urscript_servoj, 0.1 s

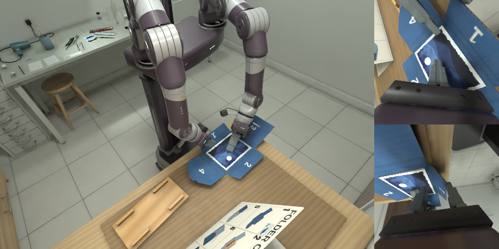R joints 26 38 63 77 -113 -35 3, 334 -192 843, 6 56 -82, -99 11 0, 48. L joints -28 83 -1 89 -69 -36 133, 419 -146 811, 4 -64 -76, -52 64 -57, 0. Torso joints 811. Base. Camera 688 -623 1558, -50 46 -74, 73 68 -7
servoj([0.4583, 0.6551, 1.1044, 1.3475, -1.9699, -0.6154, 0.0569]) # right
rq_move(124) # right
servoj([-0.4969, 1.4457, -0.0224, 1.5528, -1.2028, -0.6283, 2.3146]) # left
rq_move(255) # left
set_torso([0.811])
set_base([0.000, 0.000, 0.0000])

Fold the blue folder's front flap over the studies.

servoj([0.4630, 0.6547, 1.1081, 1.3434, -1.9601, -0.6223, 0.0501]) # right
rq_move(232) # right
servoj([-0.4989, 1.4548, -0.0244, 1.5434, -1.2075, -0.6215, 2.3235]) # left
